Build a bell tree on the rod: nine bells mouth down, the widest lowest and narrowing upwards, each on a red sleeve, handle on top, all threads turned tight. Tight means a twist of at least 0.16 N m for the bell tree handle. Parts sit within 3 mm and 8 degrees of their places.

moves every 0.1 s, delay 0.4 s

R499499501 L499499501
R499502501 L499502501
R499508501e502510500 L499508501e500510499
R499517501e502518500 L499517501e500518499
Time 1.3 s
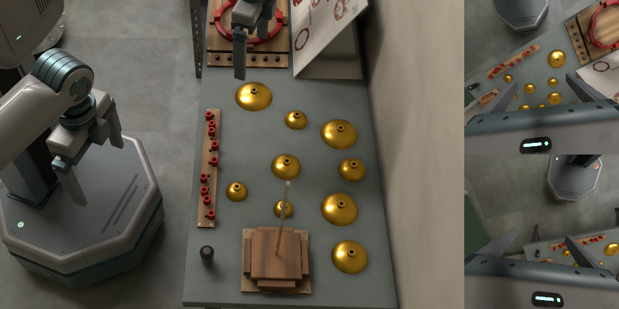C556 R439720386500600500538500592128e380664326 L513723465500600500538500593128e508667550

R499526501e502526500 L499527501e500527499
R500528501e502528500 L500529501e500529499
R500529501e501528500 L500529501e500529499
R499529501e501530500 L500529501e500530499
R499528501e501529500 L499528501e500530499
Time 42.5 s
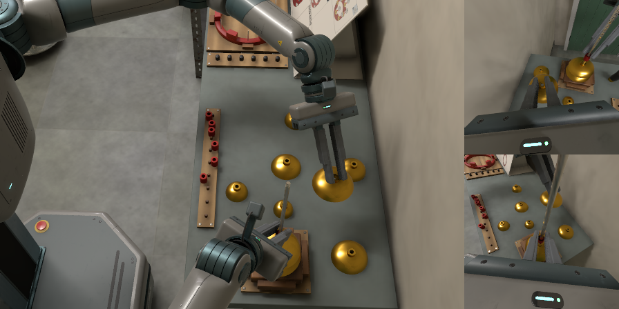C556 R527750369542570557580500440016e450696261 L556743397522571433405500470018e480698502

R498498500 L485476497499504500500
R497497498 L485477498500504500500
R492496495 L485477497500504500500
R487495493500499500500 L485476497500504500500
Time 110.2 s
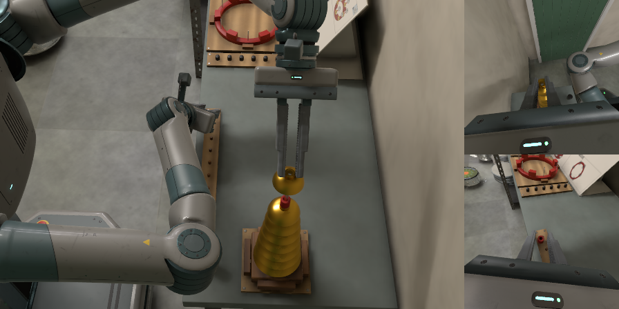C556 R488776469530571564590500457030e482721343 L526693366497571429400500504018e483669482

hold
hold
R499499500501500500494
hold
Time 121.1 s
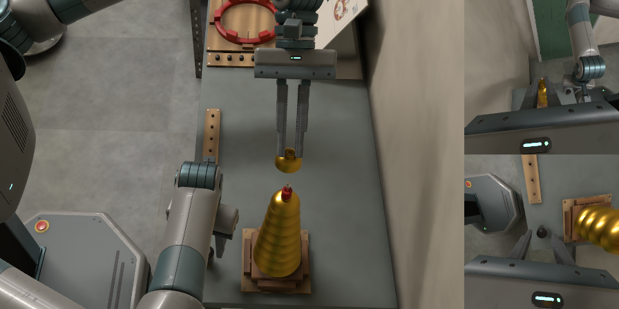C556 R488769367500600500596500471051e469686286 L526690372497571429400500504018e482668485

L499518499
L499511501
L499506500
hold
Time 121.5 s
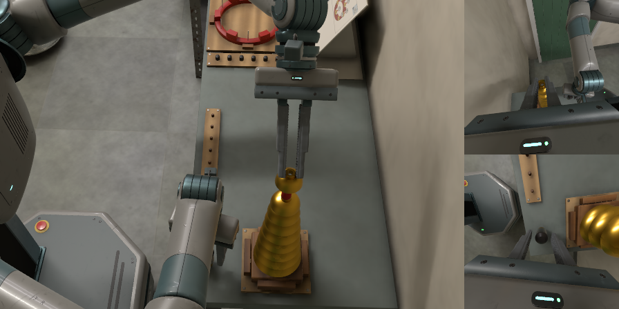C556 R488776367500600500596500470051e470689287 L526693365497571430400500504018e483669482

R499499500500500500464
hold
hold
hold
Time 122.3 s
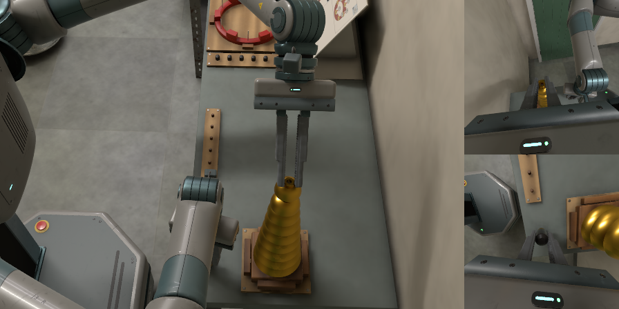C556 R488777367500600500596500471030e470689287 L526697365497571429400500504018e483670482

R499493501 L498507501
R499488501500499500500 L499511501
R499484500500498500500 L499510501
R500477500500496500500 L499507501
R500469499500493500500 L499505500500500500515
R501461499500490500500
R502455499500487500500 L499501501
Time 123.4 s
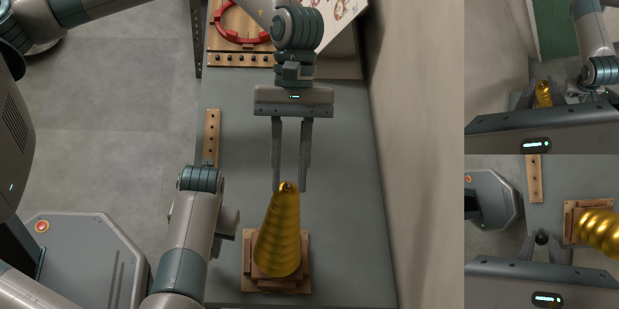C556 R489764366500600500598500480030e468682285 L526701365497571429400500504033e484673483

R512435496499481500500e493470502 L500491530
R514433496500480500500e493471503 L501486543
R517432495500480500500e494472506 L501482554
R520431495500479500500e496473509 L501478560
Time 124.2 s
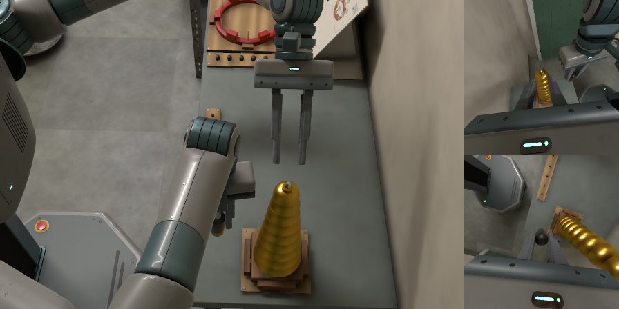C556 R497727364500600500598500518030e464664286 L527696382498571429400500504033e480672495

R544442494500477500500e504473531 L500485527
R550449494500477500500e503468537 L500489519
R555458495500477499500e505470543 L500492513
R557469496500479498500e512481547 L499493509
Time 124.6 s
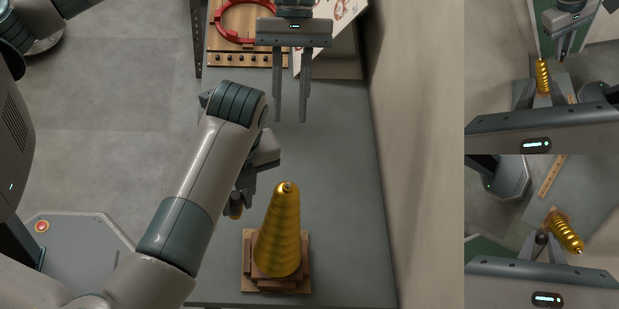C556 R506706362499600500591500541030e464656291 L527690397498571429400500504033e475671505

R549480497499485498500 L499495506
R538490498499491498500
R523496499
L498498500
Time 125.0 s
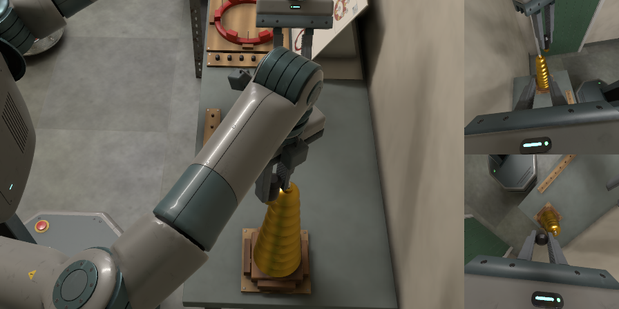C556 R523692361499600501579501562030e465648303 L528687403497571429400500504033e474670507

hold
hold
hold
hold
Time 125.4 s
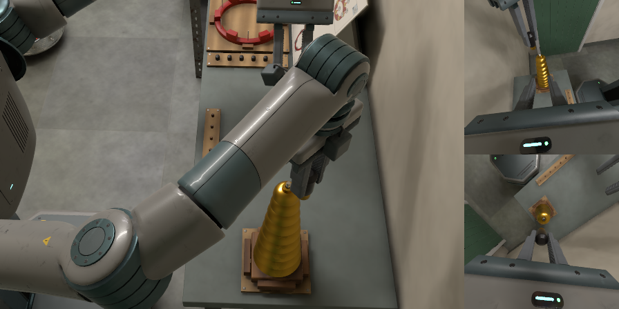C556 R533690361500600500574500568030e468647311 L528686404497571429400500504033e474670508

hold
hold
R498499499
R499499498 L498499499
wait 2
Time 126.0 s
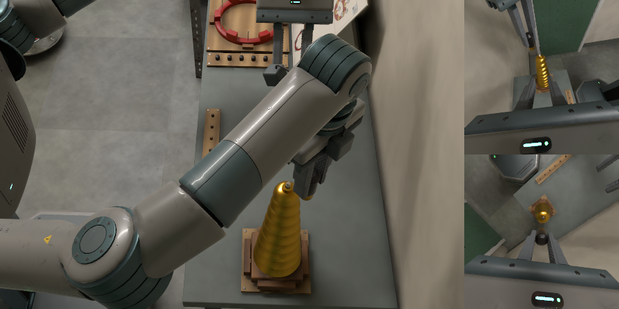C556 R533690361500600500574500568030e468647311 L528686404497571429400500504033e474669508

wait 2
R490498508
R483499516
R479499521
R480501520
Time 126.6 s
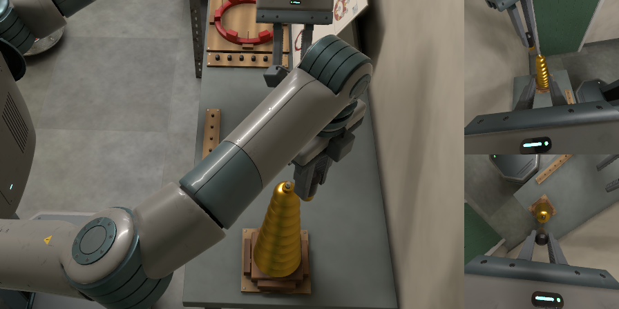C556 R533690360500600500574500568030e468647311 L527686404497571429400500504033e474669508

R485502515
R491504509
R495505503 L499500499
R497506501
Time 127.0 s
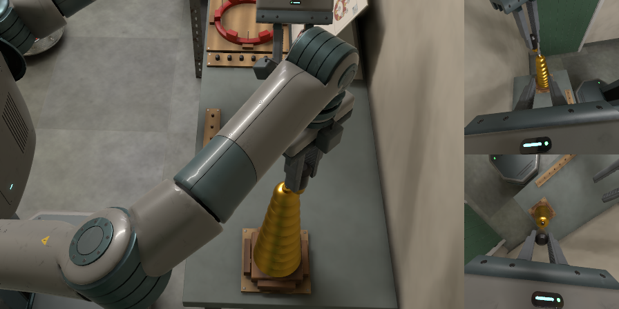C556 R528690365501600499574500568030e467646310 L527686404497571429400500504033e474669508

R498506500
R498506500
hold
hold
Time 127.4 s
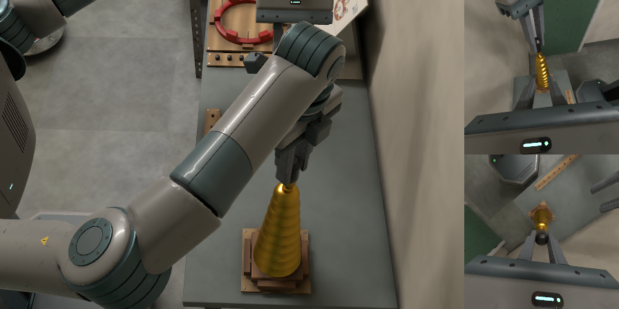C556 R526692368500600500574500568030e468647310 L527686404497571429400500504033e474670508

hold
hold
R499500499500521500500
R499500499500542500500e498494504
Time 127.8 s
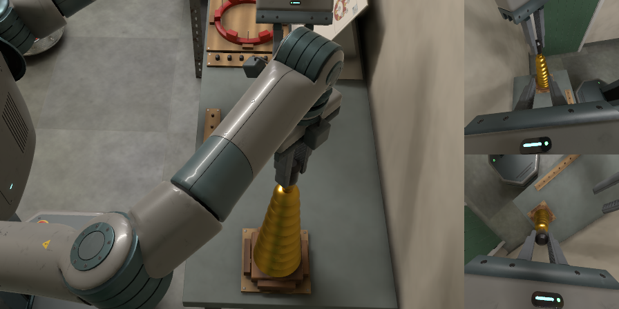C556 R526693368500600500574500568030e468648309 L527686404497571429400500504033e474670508

R499500499500560500500
R498500499500567500500
R498500499500570500500
R498500499500571500500e494488505
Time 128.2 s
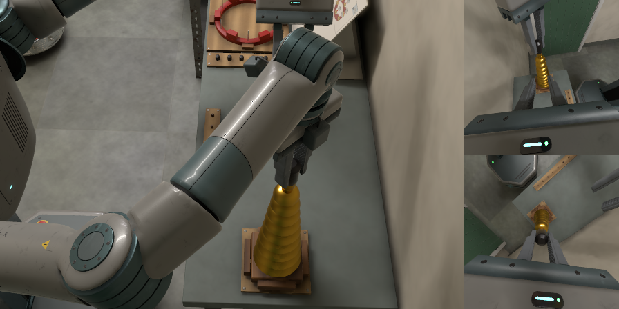C556 R526693368500600500583500555030e467647309 L527686404497571429400500504033e474670508

R498500499500572500500
R498500499500571500500
R498500499500571500500
R498500499500571500500e494486507
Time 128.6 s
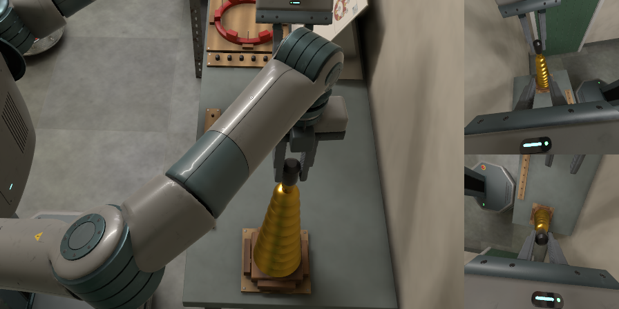C556 R526693368500600500599500486030e465643310 L527686404497571429400500504033e474670508

R498500499500572500500
R498500499500572500500
R498500499500572500500
R498500499500571500500e493486512
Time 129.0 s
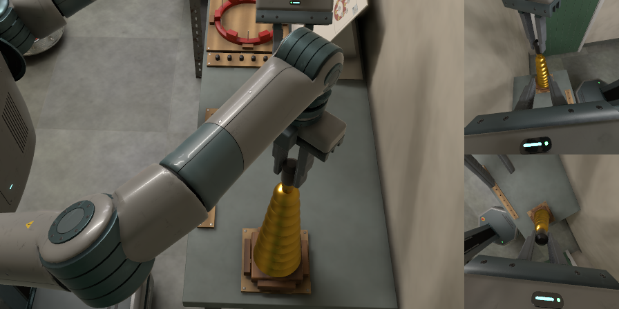C556 R526693368500600500562500422030e463639311 L527686404497571429400500504033e474670508

R498500499500571500500
R498500499500571500500
R498500499500572500500
R498500499500572500500
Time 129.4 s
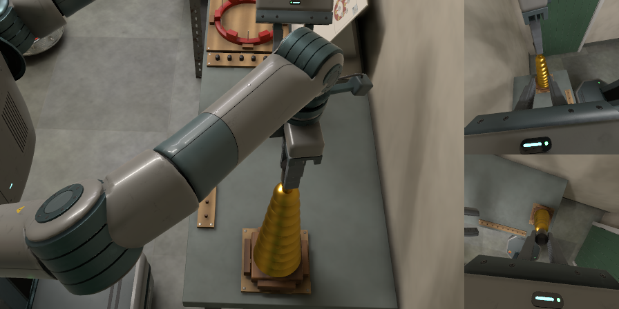C556 R526693368500600500491500400030e460634313 L527686404497571429400500504033e474670508

R498500499500572500500e492485517
R499500499499571500500
R499500499499571500500
R499500499499568500500
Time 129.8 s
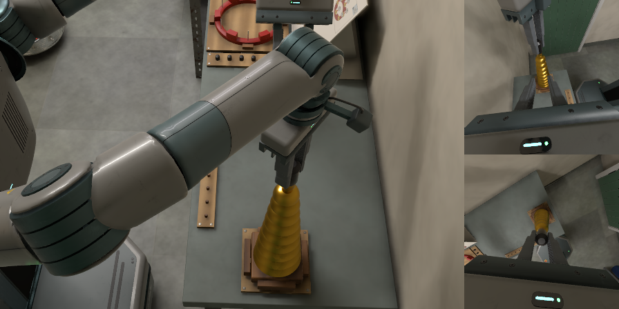C556 R526693368500600500425500434030e457629316 L527686404497571429400500504033e474670508

R498500499500550500500
R498500499500530500500
hold
hold
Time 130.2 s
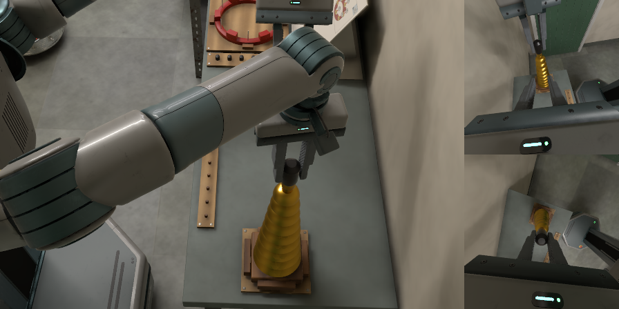C556 R526693368500600500400500504030e454623321 L527686404497571429400500504033e474670508

hold
hold
R498500499500499500512
hold
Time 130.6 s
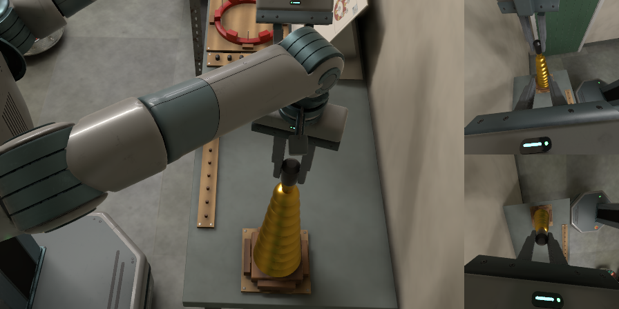C556 R526693368500600500405500530030e452622323 L527686404497571429400500504033e474670508

hold
hold
R498499500500496500500
R498499500500478500500
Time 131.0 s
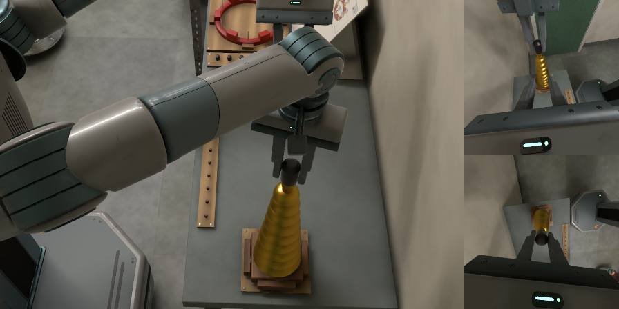C556 R526694368500600500405500530042e452622323 L527686404497571429400500504033e474670508

R499499500500456500500
R499499499500438500500
R500499499500430500500
R499499499500427500500
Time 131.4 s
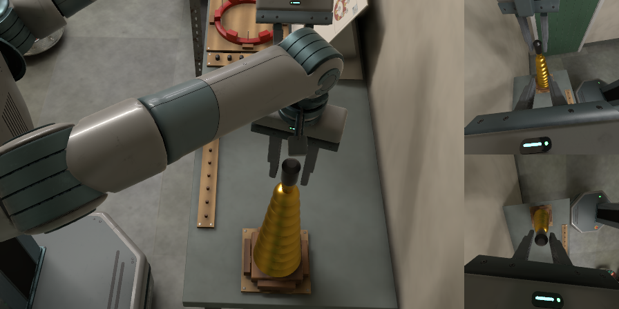C556 R526694368500600500403500525042e453622323 L527686404497571429400500504033e474670508

R498499499500426500500
R498499499500425500500
R498500499500425500500
R499500499501425500500
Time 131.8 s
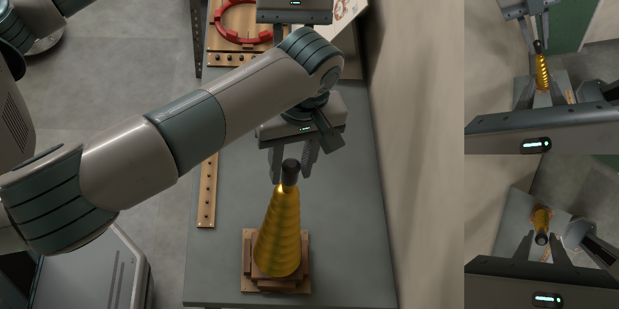C556 R526694368500600500409500458042e456627318 L528686404497571429400500504033e474670508

R499499500501425500500e512519493
R499499499500425500500
R499499499500425500500
R499499499500425500500
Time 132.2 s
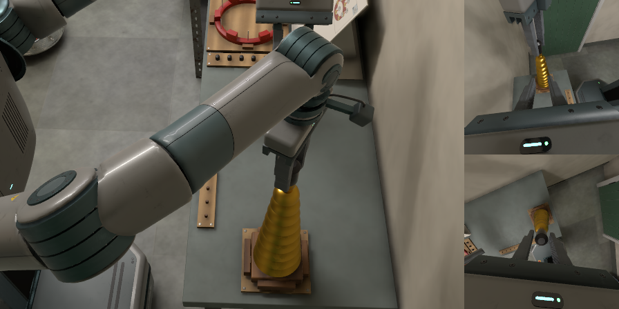C556 R526694368500600500467500406042e460633314 L527686404497571429400500504033e474670508

R499499500500426500500
R499500500500426500500e510516497
R498500500500426500500
R498499499500425500500
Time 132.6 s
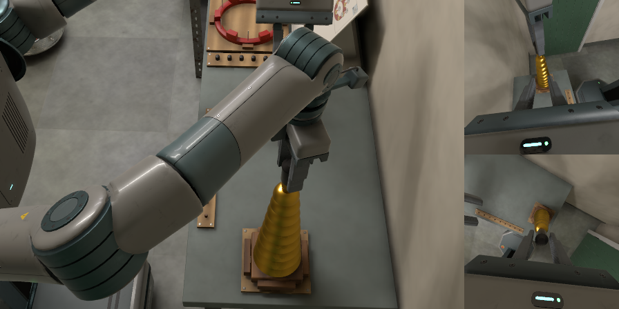C556 R526694368500600500545500411042e463638311 L527686404497571429400500504033e474670508

R499499499500425500500
R499499499500425500500
R499499500500425500500e508515501
R499499500500425500500
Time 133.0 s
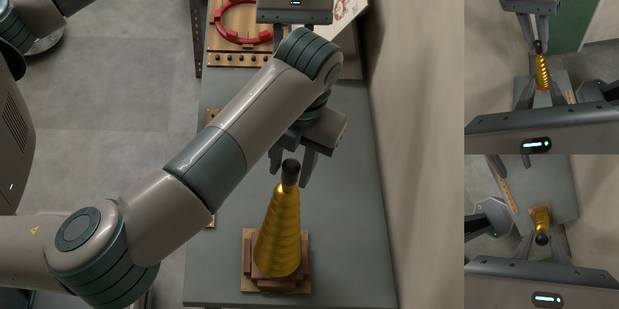C556 R526694368500600500595500469042e465643310 L527686404497571429400500504033e474670508

R499499500500425500500
R499500499500425500500
R499500499500425500500e507512502
R499500499500425500500
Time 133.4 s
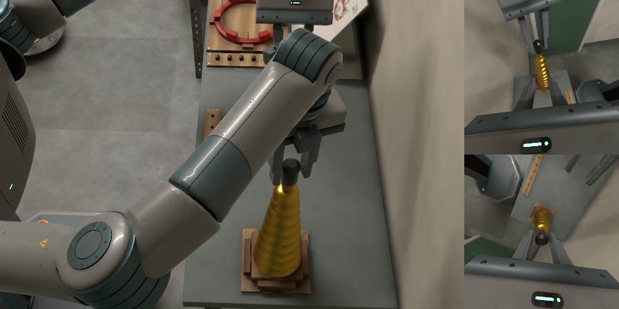C556 R526694368500600500588500547042e467647309 L528686404497571430400500504033e474670508

R498499500500429500500
R498499500499448500500
R498499500499469500500
hold
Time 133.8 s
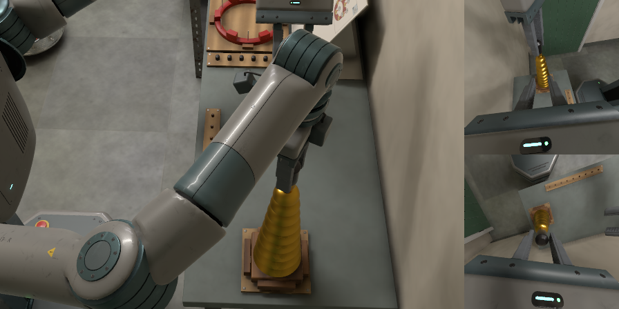C556 R526694368500600500528500596042e469651308 L527686404497571429400500504033e474670508

R499499500500496500474
hold
R499499499
hold
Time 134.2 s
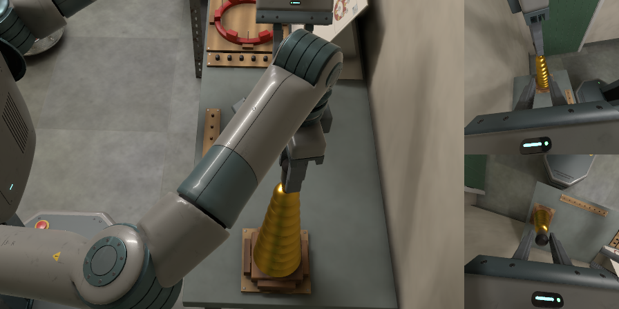C556 R526694368500600500483500599042e470653309 L527686404497571429400500504033e474670508

R499499499500504500500e500497502
R499499499500523500500e495487503
R499499499500546500500
R499499499500564500500
R499499499500573500500e493485504
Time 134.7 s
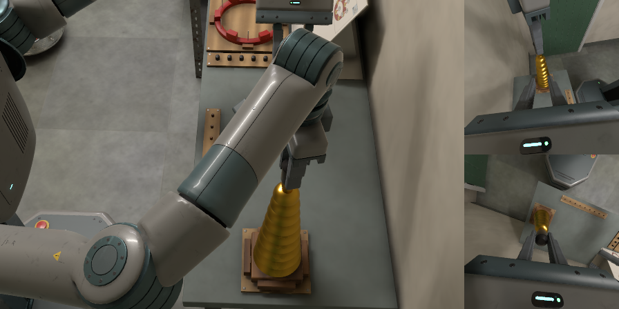C556 R526694368500600500482500598030e470653309 L527686404497571429400500504033e474670508

R499499499500576500500
R499499499500578500500
R499499499500578500500
R499499499500578500500e494486506
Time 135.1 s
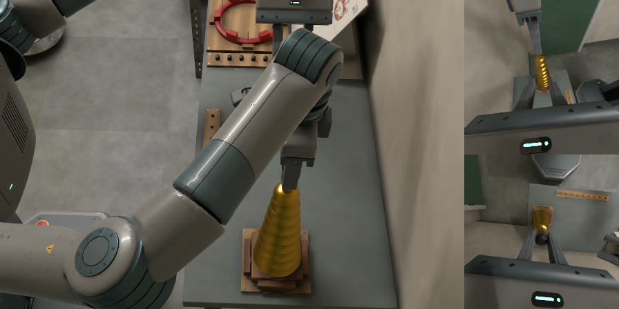C556 R526694368500600500527500596030e468648309 L527686404497571429400500504033e474670508

R498499499500578500500
R498499499499578500500
R498499499499578500500
R498499499499578500500
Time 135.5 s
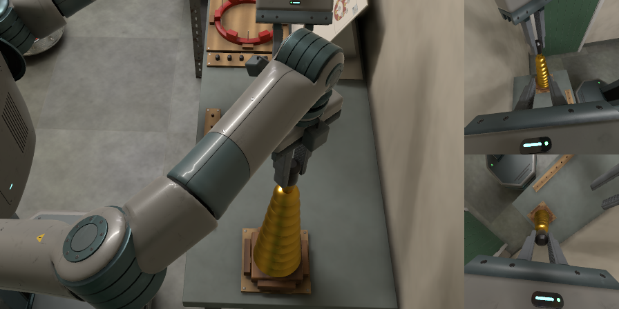C556 R526694368500600500589500545030e466644310 L527686404497571429400500504033e474670508

R498499499500576500500e493485509
R498499499500574500500
R498499499500574500500e495489508
R498499499500575500500
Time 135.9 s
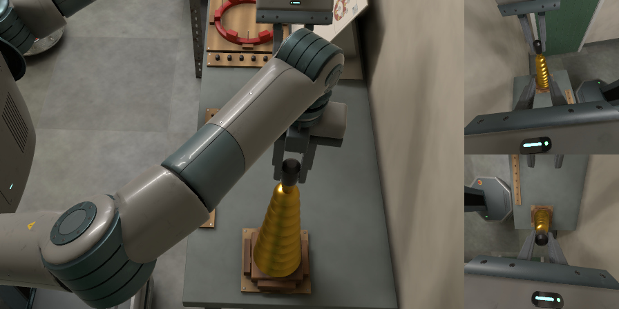C556 R526694368500600500594500465030e463639311 L527686404497571429400500504033e474670508

R498499499500577500500
R498499499500578500500
R498499499499578500500
R499499499499578500500e492484517
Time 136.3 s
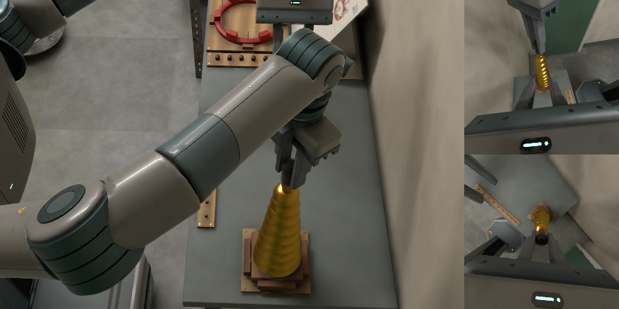C556 R526694368500600500540500408030e460634313 L527686404497571429400500504033e474670508

R498499499499578500500
R498499499499578500500
R498499499499578500500
R498499499499578500500e491484523
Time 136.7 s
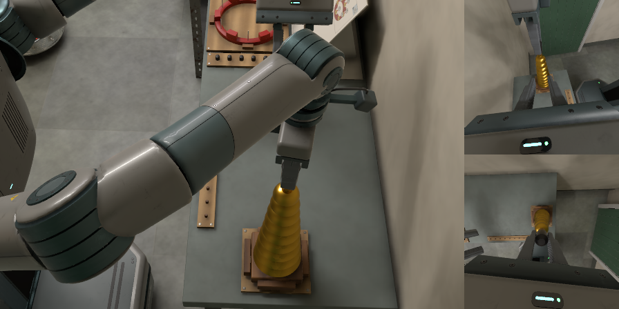C556 R526694368500600501460500409030e458629316 L527686404497571429400500504033e474670508

R498499499500578500500
R498499499500577500500
R498499499500560500500
hold
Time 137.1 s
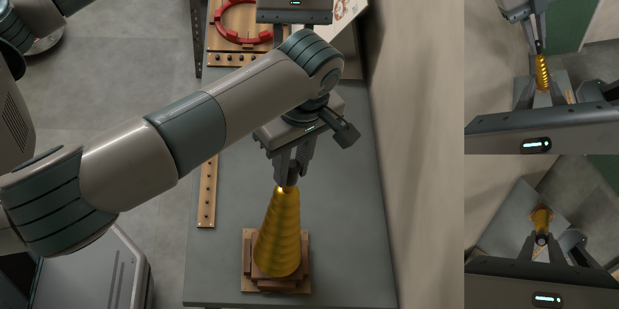C556 R526694368500600500405500468030e454624321 L527686404497571429400500504033e474670508

hold
hold
R499499499500502501500
hold
